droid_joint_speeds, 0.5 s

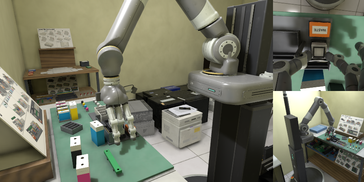R joints 16 32 15 119 -20 37 -102, 521 -17 58, -1 4 -100, -13 99 4, 29, tips 0 -27 175, 30 94 176, 0 25 178, -30 94 176. Torso joints 776. Camera 650 628 394, -31 -91 -28, -94 33 -3

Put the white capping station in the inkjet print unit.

[-0.01, 0.05, -0.01, -0.01, -0.01, -0.03, 0.02, 0.91, 0.000, 0.000, 0.000, 0.000, 0.000, 0.000, 0.000, 0.000, 0.000, 0.000, 0.000, 0.000, 0.000]
